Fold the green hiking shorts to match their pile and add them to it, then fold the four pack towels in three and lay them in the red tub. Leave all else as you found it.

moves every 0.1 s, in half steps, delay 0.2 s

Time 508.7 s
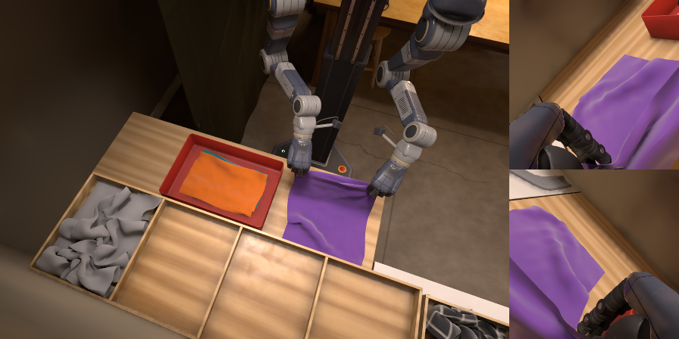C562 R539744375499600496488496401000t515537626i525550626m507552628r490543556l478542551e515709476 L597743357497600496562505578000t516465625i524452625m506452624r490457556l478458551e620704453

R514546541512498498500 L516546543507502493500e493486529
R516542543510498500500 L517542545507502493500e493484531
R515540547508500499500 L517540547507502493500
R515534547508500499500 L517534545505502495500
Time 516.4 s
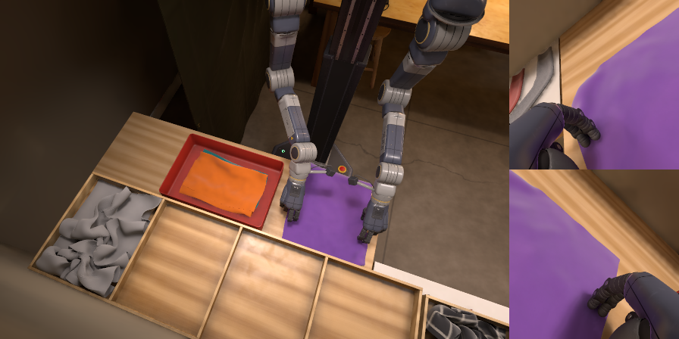C562 R534770350499600498476498403060t515509624i524585625m506584625r490540566l478539560e521711453 L593770331500600497523503597061t515492624i523416625m506416625r490460566l479461559e619710433

hold
R499506504t500507500i500495500m500495500 L501506504t501493500i500505500m500505500
R501506508 L501506508
R500506510i500495500m500495500 L502506510i500505500m500505500
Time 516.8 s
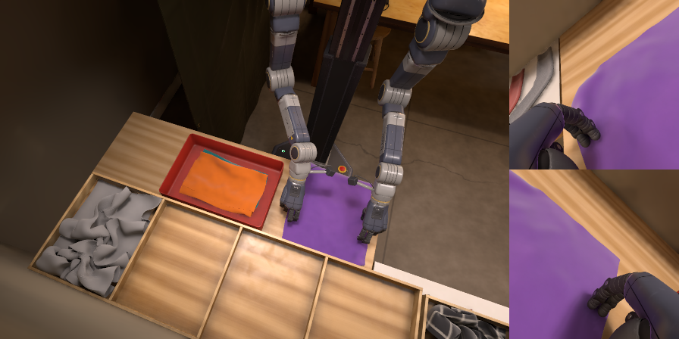C562 R534770350499600498476498403060t515510624i524584625m506584625r490540566l478539560e521711452 L593770331500600497523502597060t514492624i523416625m506416625r490460566l479461559e619710433

R501506508i500495500m500495500 L503506509i500505500m500505500
R499506508t500505500i500495500m500495500 L503506507t501495500i500505500
R499506508i500495500m500495500 L501506506i500505500m500505500
R501506508t501504500i500495500m500495500 L501506508t500496500i500505500m500504500
